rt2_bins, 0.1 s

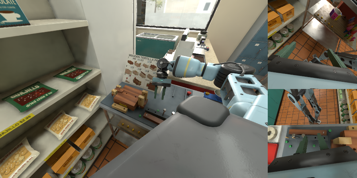R 356 -400 1003, -44 47 -76, 75 66 -3, 34. L 188 209 778, 47 -57 -67, -63 -75 20, 110. Base. Head -34 41. Camera 120 -47 1420, 62 -42 -66, -56 -83 0

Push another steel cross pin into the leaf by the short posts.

0 118 124 123 135 133 130 175 128 128 128 128 128 128 0 128 128 128 128 128
